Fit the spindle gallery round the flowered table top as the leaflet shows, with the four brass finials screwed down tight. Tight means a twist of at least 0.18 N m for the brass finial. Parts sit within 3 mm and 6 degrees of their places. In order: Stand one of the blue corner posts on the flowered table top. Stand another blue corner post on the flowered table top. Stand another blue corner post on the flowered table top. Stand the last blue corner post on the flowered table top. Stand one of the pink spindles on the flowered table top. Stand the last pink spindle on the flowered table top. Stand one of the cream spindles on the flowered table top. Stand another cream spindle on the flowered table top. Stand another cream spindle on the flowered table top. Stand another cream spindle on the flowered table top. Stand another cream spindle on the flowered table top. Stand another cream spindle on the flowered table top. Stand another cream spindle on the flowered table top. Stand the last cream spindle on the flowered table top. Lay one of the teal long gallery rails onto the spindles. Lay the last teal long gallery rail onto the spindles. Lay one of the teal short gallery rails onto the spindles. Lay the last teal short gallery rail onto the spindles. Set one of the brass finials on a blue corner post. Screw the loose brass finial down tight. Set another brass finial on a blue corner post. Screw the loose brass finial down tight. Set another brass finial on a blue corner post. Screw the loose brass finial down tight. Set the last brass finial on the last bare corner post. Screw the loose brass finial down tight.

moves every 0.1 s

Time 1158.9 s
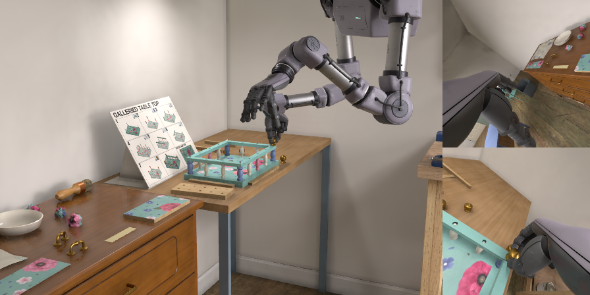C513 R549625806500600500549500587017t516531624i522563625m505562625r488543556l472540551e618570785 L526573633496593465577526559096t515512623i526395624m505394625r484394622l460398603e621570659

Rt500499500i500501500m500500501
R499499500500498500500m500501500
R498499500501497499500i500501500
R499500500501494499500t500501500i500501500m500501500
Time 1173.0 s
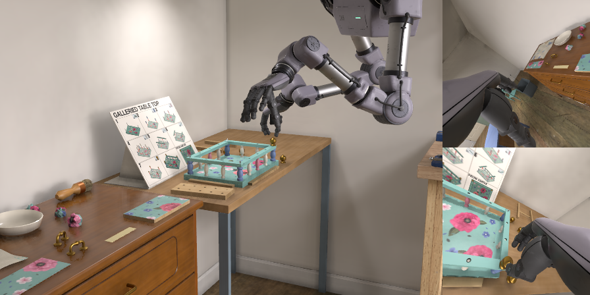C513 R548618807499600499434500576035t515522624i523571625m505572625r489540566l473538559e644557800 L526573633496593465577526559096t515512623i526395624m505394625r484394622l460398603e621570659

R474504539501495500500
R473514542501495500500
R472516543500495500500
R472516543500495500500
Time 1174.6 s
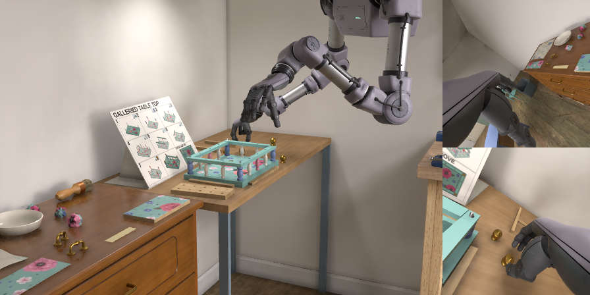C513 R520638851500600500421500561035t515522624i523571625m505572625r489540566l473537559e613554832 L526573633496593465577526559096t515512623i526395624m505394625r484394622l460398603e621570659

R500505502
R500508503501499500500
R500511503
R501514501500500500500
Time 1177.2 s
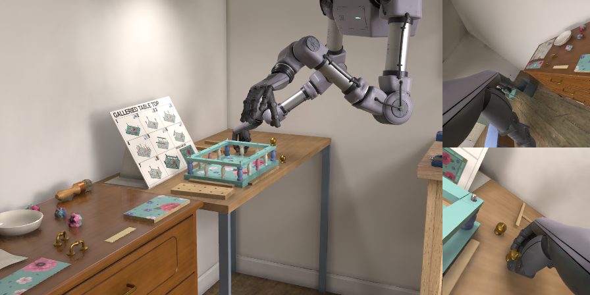C513 R519646852500600500420500560019t515529624i522563625m505562625r489540562l473537557e609558827 L526573633496593465577526559096t515512623i526395624m505394625r484394622l460398603e621570659

Rr500500497l500500498
R500499500
R500494500500498500500r500501497l500501498
R499487499500494500500
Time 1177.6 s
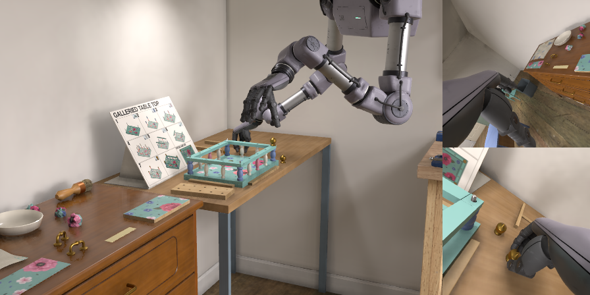C513 R520645852500600500420500560019t515529624i522563625m505563625r489540558l473538554e610557828 L526573633496593465577526559096t515512623i526395624m505394625r484394622l460398603e621570659

R496480494500489500500t500509497r500501498l500501498
R491476487500485500500
R487475481500482500500t501511497i500495498m500494498r500501499l500501498
R486475479500481500500t501512497i500494498m500493498r500502499
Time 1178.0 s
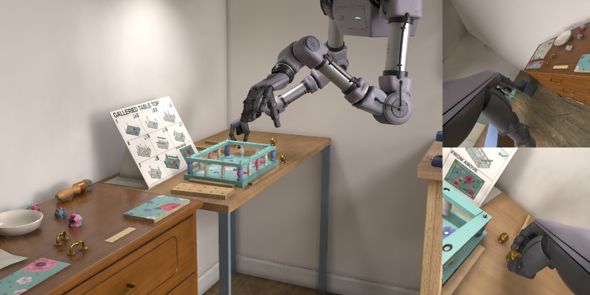C513 R517636848500600501410500543019t515529624i522563625m505563625r488542556l473539552e612553833 L526573633496593465577526559096t515512623i526395624m505394625r484394622l460398603e621570659

R486475479500480500500t501513496l500501499
R486475480500480500500l500501499
R486476479499481500500
R486476479499481500500
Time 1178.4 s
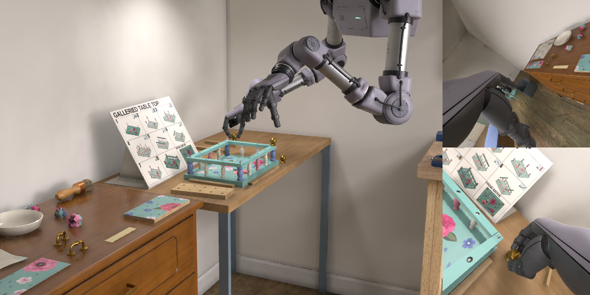C513 R511626839500600501401500517019t515529624i522563625m505562625r488543556l472540551e611549839 L526573633496593465577526559096t515512623i526395624m505394625r484394622l460398603e621570659

R485475478499480500500
R486476480500481500500
R488483483500483500500
R491491487500485500500
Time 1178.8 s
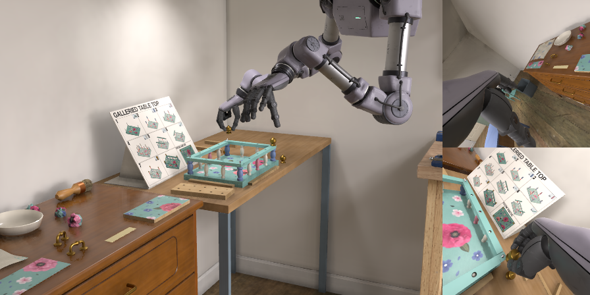C513 R505617831499600501401499490019t515529624i522563625m505562625r488543556l472540550e607545843 L526573633496593465577526559096t515512623i526395624m505394625r484394622l460398603e621570659

R495498492499489500500
R498501497499493500500
R500502500500496500500
hold
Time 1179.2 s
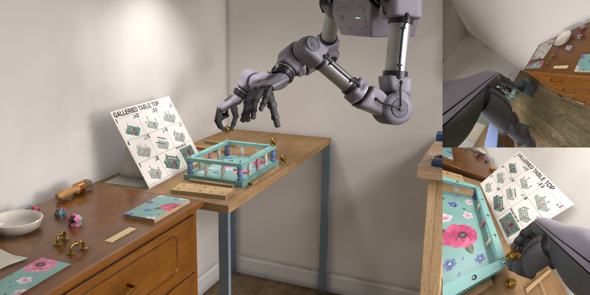C513 R504617829499600500402499478019t515529624i522563625m505562625r488543556l472540550e605544844 L526573633496593465577526559096t515512623i526395624m505394625r484394622l460398603e621570659

hold
R500501500
R500503500
R500505500
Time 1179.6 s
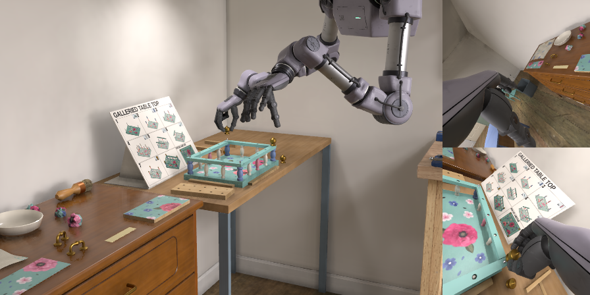C513 R504618829499600500402499478019t515529624i522563625m505562625r488543556l472540550e605545843 L526573633496593465577526559096t515512623i526395624m505394625r484394622l460398603e621570659

R500505500
R500505501
R500505501
R500505500
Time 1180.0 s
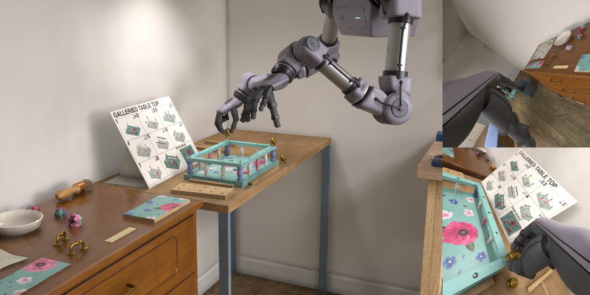C513 R504620829499600500402499478019t515529624i522563625m505562625r488543556l472540550e605546842 L526573633496593465577526559096t515512623i526395624m505394625r484394622l460398603e621570659

R500505500
R500505500
R500506501
R500506500
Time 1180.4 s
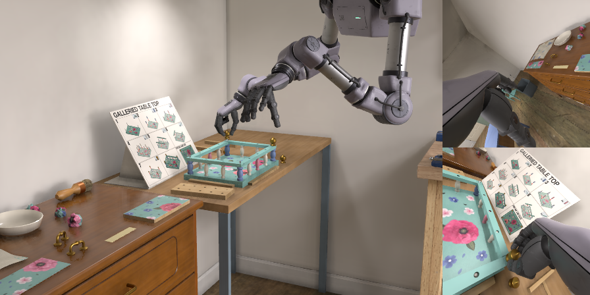C513 R504622829499600500402499478019t515529624i522563625m505562625r488543556l472540550e604548840 L526573633496593465577526559096t515512623i526395624m505394625r484394622l460398603e621570659

R500505500
R500504500
hold
hold
hold
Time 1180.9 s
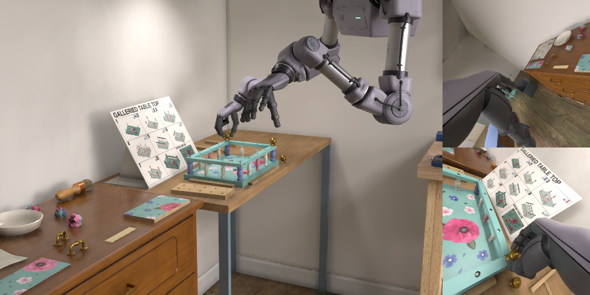C513 R504624829499600500402499478019t515529624i522563625m505562625r488543556l472540550e604549839 L526573633496593465577526559096t515512623i526395624m505394625r484394622l460398603e621570659

R499500500501508501500
R499500500501518500500
R500501500500532500500
R499501500500543500500
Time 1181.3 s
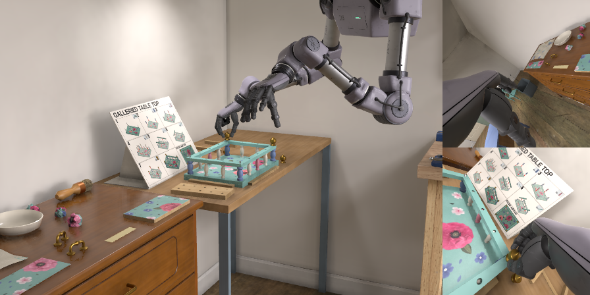C513 R504624829499600501400499494019t515529624i522563625m505562625r488543556l472540550e607553834 L526573633496593465577526559096t515512623i526395624m505394625r484394622l460398603e622570659

R499501500500549500500
R499500500500551500500
R499500500501552500500
R499501500501552500500
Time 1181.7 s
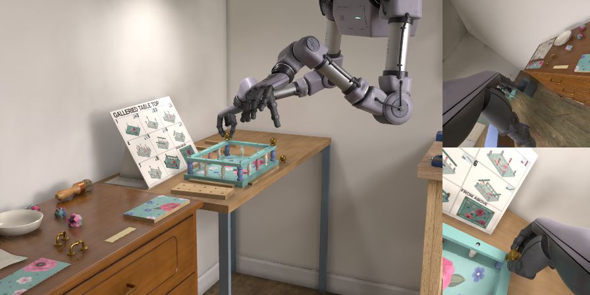C513 R504624829500600500419499559019t515529624i522562625m505562625r488543556l472540550e603563817 L526573633496593465577526559096t515512623i526395624m505394625r484394622l460398603e622570659

R499500500501551500500
R499500501500551499500
R499500500500552499500
R499500500500551499500
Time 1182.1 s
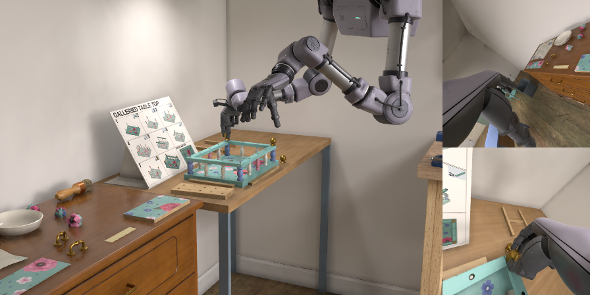C513 R503624829500600500487500599019t514529624i522562625m505562625r488543556l472540550e588567803 L526573633496593464577526559096t515512623i526395624m505394625r484394622l460398603e622570659

R499500500500550499500
R499500500500552499500
R499500500500551499500
R499500500500549499500
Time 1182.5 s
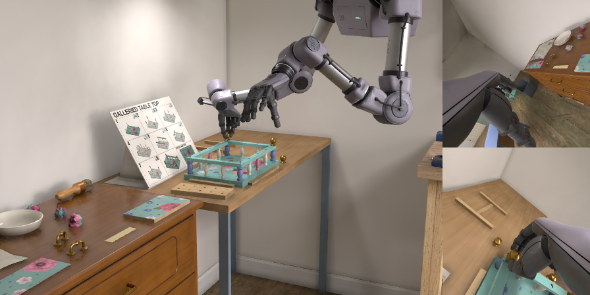C513 R503624830501600501555499583019t514529624i522562625m505562625r488543556l472540550e569563798 L526573633496593465577526559096t515512623i526395624m505394625r484394622l460398603e622570659

R499500500499538499500
R500500500499527499500
R500500500499514500500t504512497m500492496
hold
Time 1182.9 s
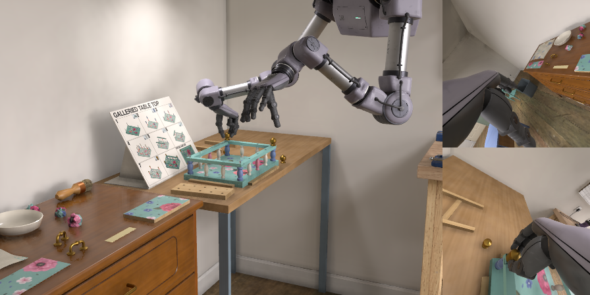C513 R504624830501600500584499555019t514529624i522563625m505563625r488543556l472540550e559558799 L526573633496593465577526559096t515512623i526395624m505394625r484394622l460398603e622570659

R499500500
hold
Rt501510498i500496499m500495498
Rt500503500i500498500m500498500
Rt500499500i500501500m500500499
R499500500500499500500m500500499
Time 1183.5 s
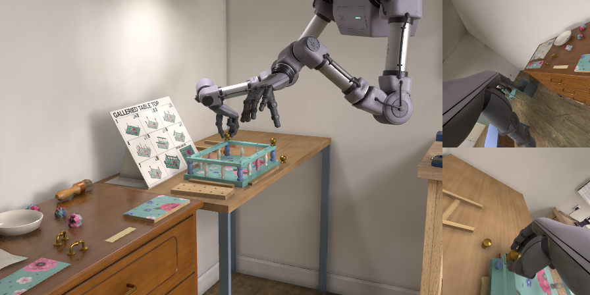C513 R504624830501600500584499554021t515528624i522564625m505564625r488543556l472540550e559558799 L526573633496593465577526559096t515512623i526395624m505394625r484394622l460398603e621570659

R499501500500498500500t500499500m500500499
R499500500499497500500t500499500i500501500m500501500
R499500500499494500500t500498500i500502500m500502500
R499500500500485500500
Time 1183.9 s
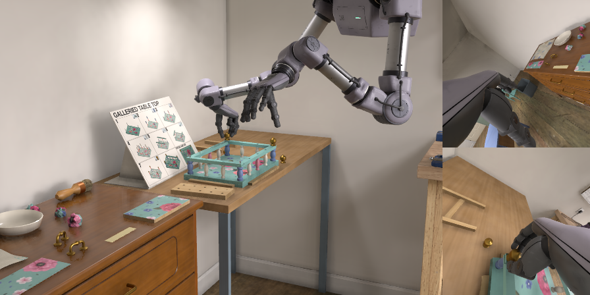C513 R503624830501600499581499558024t515527624i522565625m505566625r488543556l472540550e559558799 L526573633496593465577526559096t515512623i526395624m505394625r484394622l460398603e621570659

R500501499500475500500t501500500
R500501499500461500500
R500500500500451500500
R501500499500445500500m500499500
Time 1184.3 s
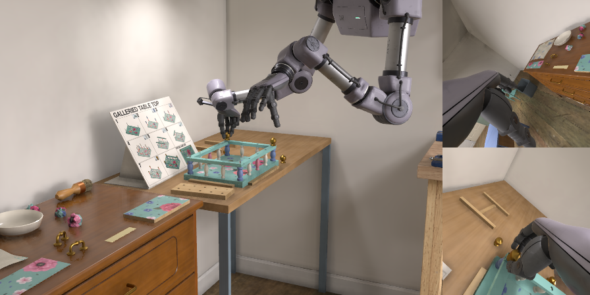C513 R503624830502600500534499594025t515527624i522566625m505567625r488543556l472540550e572564798 L526573633496593465577526559096t515512623i526395624m505394625r484394622l460398603e621570659

R501500499500445501500
R501500500500445501500t500499500i500501500m500501500r500499502l500499502
R501500500500444501500m500502500r500498504l500498504
R501500500500445501500r500499505l500499504
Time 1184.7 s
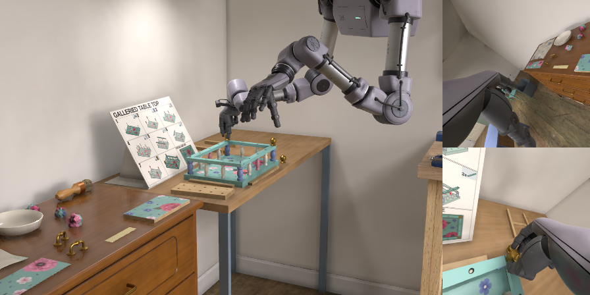C513 R503624829502600501468499595026t515526624i522567625m505567625r488542558l473539552e593567806 L526573633496594465577526559096t515512623i526395624m505394625r484394622l460398603e621570659

R501500500499444501500i500501500r500499505l500499504
R501500500499444501500r500499504l500499504
R501500500499444501500r500499504l500499504
R500500500498444500500r500499503
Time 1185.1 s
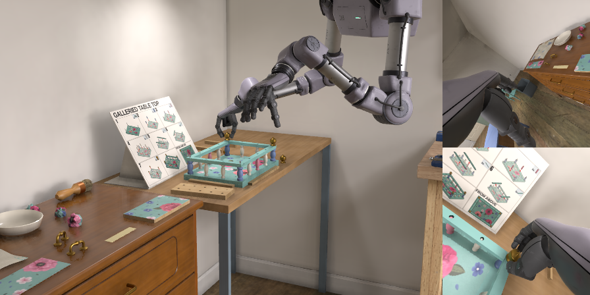C513 R504625829500600502410500544027t515526624i522568625m505568625r489541563l473538558e606560823 L526573633496594465577526559096t515512623i526395624m505394625r484394622l460398603e621570659

R500499501498445500500
R500498501498450501500r500500501l500500501
R500499501499453500500r500500501
R500500501499455500500
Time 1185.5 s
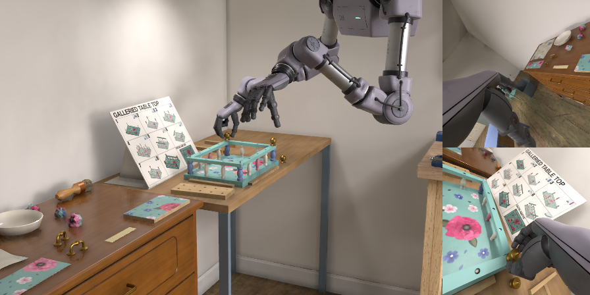C513 R504625829500600502404500473027t515526624i522568625m505568625r489540566l473538559e604549839 L526573633496593465577526559096t515512623i526395624m505394625r484394622l460398603e621570659

R500499501499456499500
R500499501499456499500
R499498501498452499500
R499498500498447499500
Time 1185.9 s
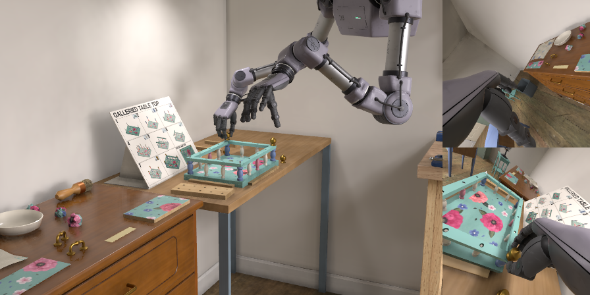C513 R504625830499600502447501415027t515526624i522568625m505568625r489540566l473538559e591544844 L526573633496593465577526559096t515512623i526395624m505394625r484394622l460398603e621570659

R499497500498444499500
R500499499499444499500
R500499499499443498500
R499499499500446498500
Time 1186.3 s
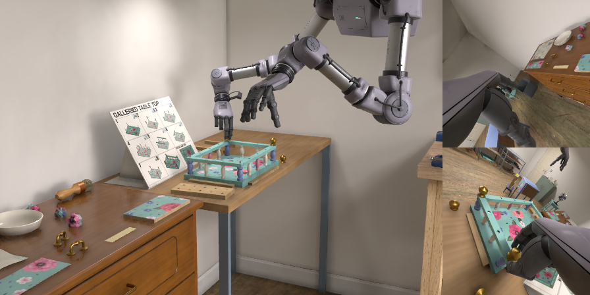C513 R504625830498600500513501401028t515526624i522568625m505568625r489540566l473538559e569547831 L526573633496593464577526559096t515512623i526395624m505394625r484394622l460398603e621570659

R499498498500456498500
R500498499500469498500
R501499500501483498500
hold
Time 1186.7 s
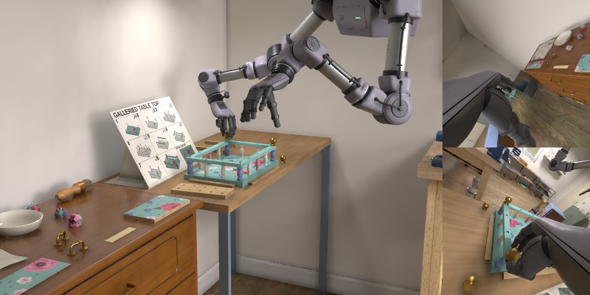C513 R504624830499600499556500417028t515526624i522568625m505568625r489540566l473538559e555547820 L526573633496593464577526559096t515512623i526395624m505394625r484394622l460398603e622570659

hold
hold
Ri500499500m500499500
R500499500500501500500t500504500i500496500m500496500
hold
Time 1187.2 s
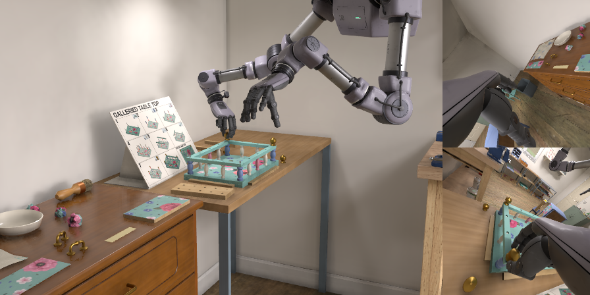C513 R504624830500600500557500418024t515528624i522566625m505566625r489540566l473538559e555547819 L526573633496593465577526559096t515512623i526395624m505394625r484394622l460398603e621570659

R500500500500502500500i500496500m500496500
Rt500503500i500501500m500498500
Rt500503499i500498499
R500500500500501500500t500509498i500495499m500496499r500500497l500500498
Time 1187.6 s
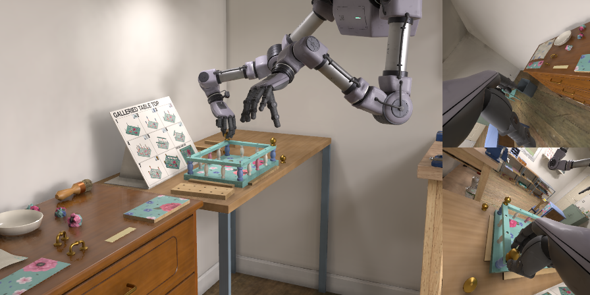C513 R504624830500600500555500417021t515529624i522566625m505564625r489540566l473538559e556547820 L526573633496593465577526559096t515512623i526395624m505394625r484394622l460398603e621570659

R500500500500502500500t501510497i499494499m500495498
R500500500500507500500t501508498i500496499m500496498r500500497l500500497
R500500500500515500500t501509498i500495499m500495498r500500497
R500500500500531500500l500500498
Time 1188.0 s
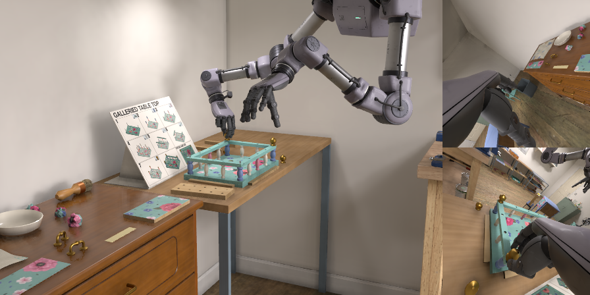C513 R504624830500600500542500409019t515530624i522564625m505564625r489540562l473538556e558547822 L526573633496593465577526559096t515512623i526395624m505394625r484394622l460398603e621570659

R500500500500547500500r500500497l500500498
R500500500499556501500t501510497i499494498r500500497l500500498
R500500500499558501500t501511497i499493498m500494498l500500498
R500501500500558501500t501513497i499492498r500501497l500501498
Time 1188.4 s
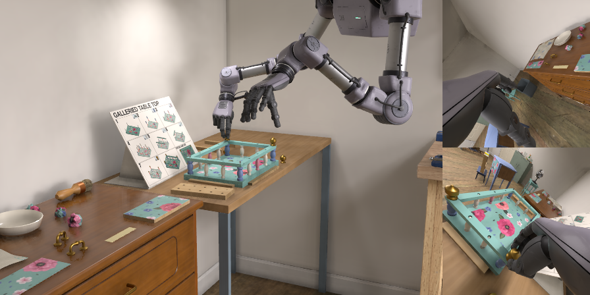C513 R504624830501600501476501403019t515530624i522564625m505563625r489540559l473538554e579546838 L526573633496594465577526559096t515512623i526395624m505394625r484394622l460398603e621570659

R500501500500557501500l500501498
R500501499500553502500t501513496m500494498l500501498
R499501499500547502500r500501499
R499501499500545502500
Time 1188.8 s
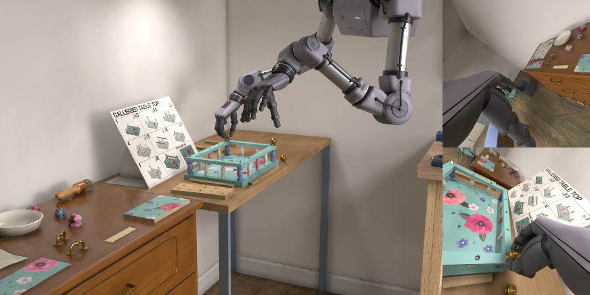C513 R504624829501600501417502445019t515530624i522564625m505563625r488541556l473539552e597544844 L526573633496594465577526559096t515512623i526395624m505394625r484394622l460398603e621570659

R499500499500544502500r500502499l500501499
R499500500500545501500
R498501500501549501500
R498501500501553501500
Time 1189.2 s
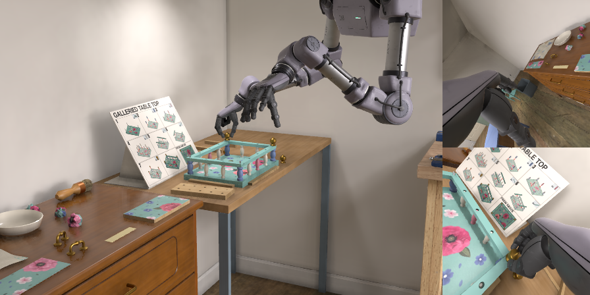C513 R504624829501600499401501515019t515529624i522563625m505562625r488543555l472540551e606553834 L526573633496593465577526559096t515512623i526395624m505394625r484394622l460398603e621570659

R498500500501558501500
R498500500501558500500
R498500500502558500500
R498500501502558500500
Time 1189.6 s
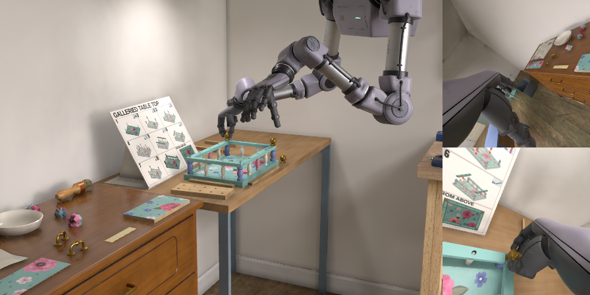C513 R504624829500600499442501582019t514529624i522563625m505563625r488543555l472540551e601564815 L526573633496593464577526559096t515512623i526395624m505394625r484394622l460398603e622570659

R499500501501557499500
R499500501501559499500t504514496i500495498l500501500
R499500501501559499500
R499500501501558499500
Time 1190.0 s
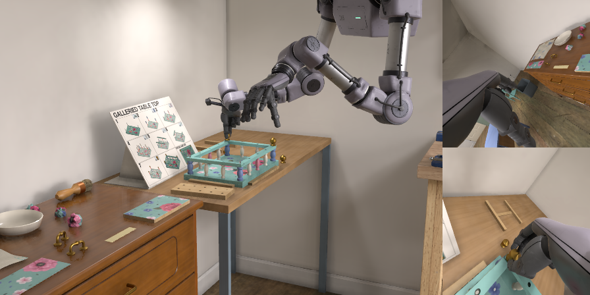C513 R504624829499600499520501598019t515529624i522563625m505562625r488543555l472540551e583567802 L526573633496593464577526559096t515512623i526395624m505394625r484394622l460398603e622570659

R499500501501558499500
R499500501501557498500
R499499501500546498500
R499499501500532499500
